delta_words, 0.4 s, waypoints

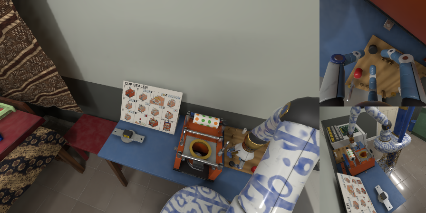R 426 773 325, 0 100 0, 29 0 96, 44, tips 0 -30 146, 27 15 146, -26 15 146. Base. Camera 1605, 0 72 69, 100 0 0

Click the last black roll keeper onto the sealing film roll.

R down 8 away 1 tipaway 0 open 1t500500500i500500500m500500500 B500500500
